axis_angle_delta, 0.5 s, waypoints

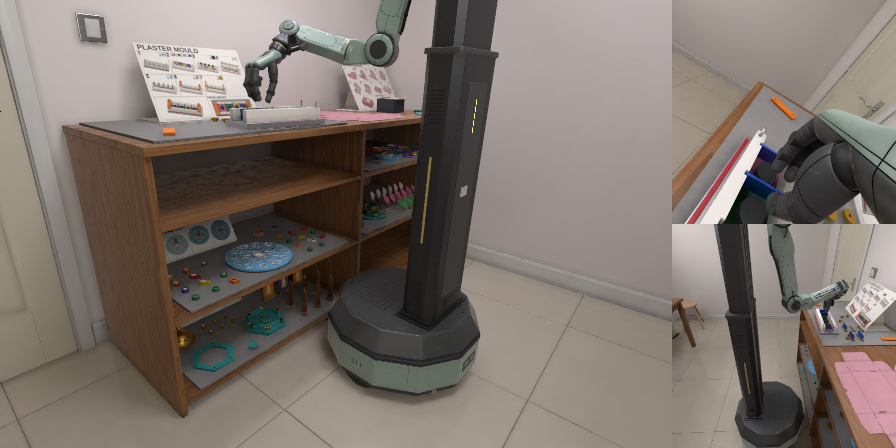R 448 305 986, -6 13 -99, 11 99 12, 23, tips 19 33 149, 31 76 150, 8 76 150, -13 48 80. Base. Camera -679 1173 1045, 62 -70 -35, -74 -67 2

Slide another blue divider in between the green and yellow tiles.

position: 4.7 -11.2 1.3; rotation: -0.09 0.00 -1.00 34.9; gripper: 2.1; thumb: 0.0 0.3 0.0; index: 0.0 0.0 0.0; middle: 0.0 0.0 0.0; ring: 0.0 0.0 -0.1
base: 0.0 0.0 0.0
